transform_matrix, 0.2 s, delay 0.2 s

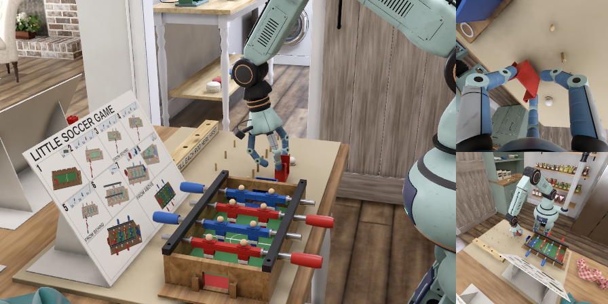R 431 -136 69, -26 1 -97, 45 -89 -13, 50, tips 0 -37 146, 21 12 143, -31 22 146. Base. Camera 190 1185 661, 25 -89 -39, -97 -26 -2
matrix: 0.856 0.446 -0.261 0.431 0.465 -0.885 0.013 -0.136 -0.225 -0.132 -0.965 0.069; gripper: 0.050; thumb: 0.000 -0.037 0.146; index: 0.021 0.012 0.143; middle: -0.031 0.022 0.146
base: 0.000 0.000 0.000

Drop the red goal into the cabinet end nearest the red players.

matrix: 0.825 0.503 -0.257 0.433 0.519 -0.855 -0.004 -0.118 -0.222 -0.130 -0.966 0.118; gripper: 0.035; thumb: 0.000 -0.028 0.144; middle: -0.023 0.009 0.143
